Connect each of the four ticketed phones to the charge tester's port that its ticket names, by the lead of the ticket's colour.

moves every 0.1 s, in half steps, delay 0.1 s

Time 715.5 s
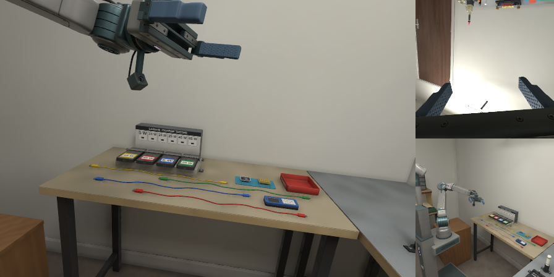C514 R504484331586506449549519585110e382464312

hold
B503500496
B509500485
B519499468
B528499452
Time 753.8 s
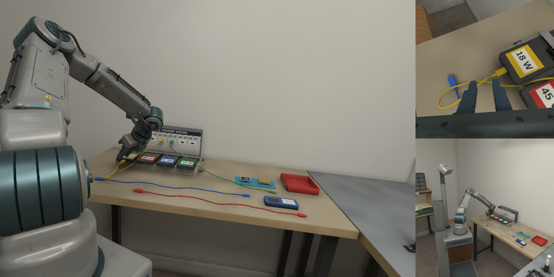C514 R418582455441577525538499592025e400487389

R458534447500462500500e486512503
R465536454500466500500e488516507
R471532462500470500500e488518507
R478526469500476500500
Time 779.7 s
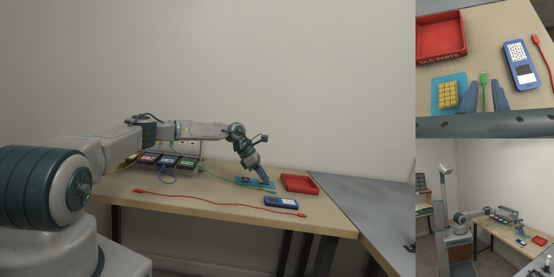C514 R569590446564575483474500403021e453545418

hold
R500500500
R500500500
R502502500
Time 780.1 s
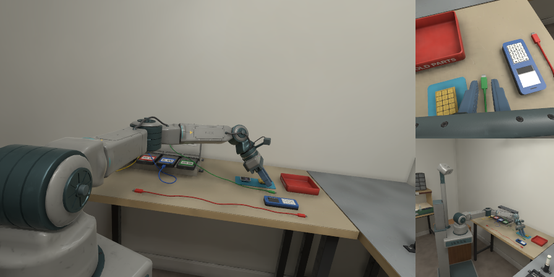C514 R570591446564575481472500404021e455546417

R508514499
R516530499500502498500
R516536497e518530497
R510530499
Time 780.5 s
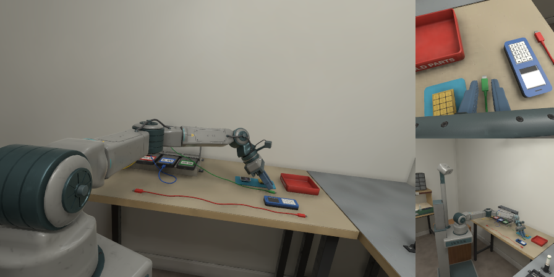C514 R573596446564574480471500404021e457549417

R504514500
R502504500
hold
R500500500502500500479
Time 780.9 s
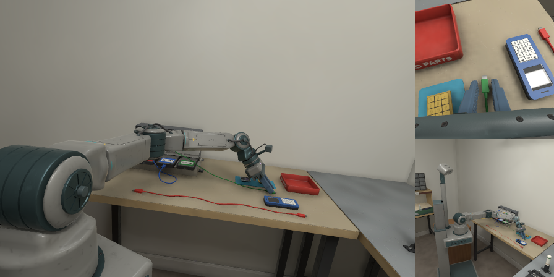C514 R573598446564574481471500404021e458551417

hold
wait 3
R500500498
hold
hold
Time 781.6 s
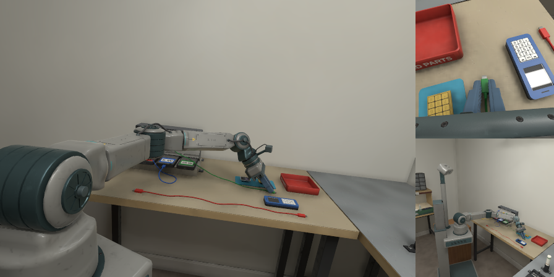C514 R573598446564574481471501404011e458550417

R494480502500490500500
R486460503500480500500
R472440506500472500500
R464436506500466500500e440436506
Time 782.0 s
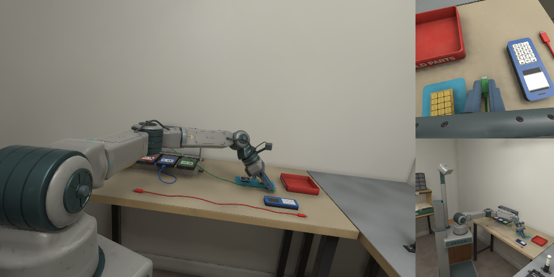C514 R571593446565575487480501402011e451543418

R452446505498462500500e434432502
R442462504498462500500e430432497
R432480505500462500500e427430491
R426492505500460500500e429428485
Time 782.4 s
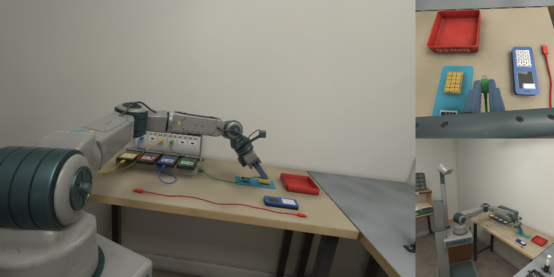C514 R561583447566575505507500400011e437529417

R420496503498460500500e435428480
R420500503498462500500e442428476
R420500503500462500500e450434473
R420500503500460500500e452444473
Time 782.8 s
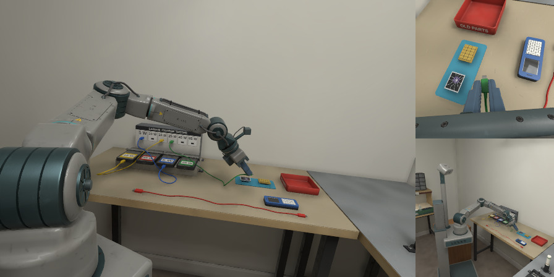C514 R544582448562575523535500406011e424514412

R418498502498460500500e454460475
R418500504498460500500
R420500503500460500500
R420500501500460500500
